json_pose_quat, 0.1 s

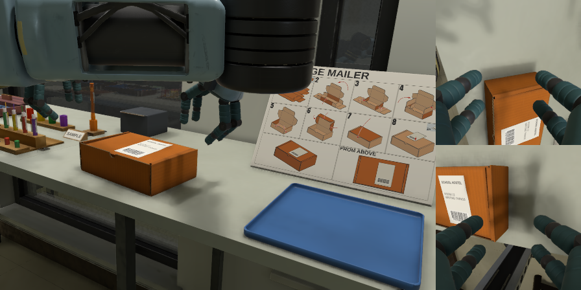R 480 -219 1010, 1 43 -90, -1 -90 -43, 52, tips 19 -34 131, 19 34 131, -19 34 131, -19 -35 131. L 406 140 1012, 42 -1 -91, 91 0 42, 55, tips 19 36 131, 19 -35 131, -19 -36 131, -19 37 131. Base. Camera -94 -625 1174, 81 52 -27, 55 -83 5
{"right": {"position": [0.480, -0.219, 1.010], "rotation": [0.219, -0.976, 0.004, -0.004], "gripper": 0.052, "thumb": [0.019, -0.034, 0.131], "index": [0.019, 0.034, 0.131], "middle": [-0.019, 0.034, 0.131], "ring": [-0.019, -0.035, 0.131]}, "left": {"position": [0.406, 0.140, 1.012], "rotation": [0.155, 0.692, 0.689, 0.150], "gripper": 0.055, "thumb": [0.019, 0.036, 0.131], "index": [0.019, -0.035, 0.131], "middle": [-0.019, -0.036, 0.131], "ring": [-0.019, 0.037, 0.131]}, "base": [0.000, 0.000, 0.000]}

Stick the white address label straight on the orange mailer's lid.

{"done": true}
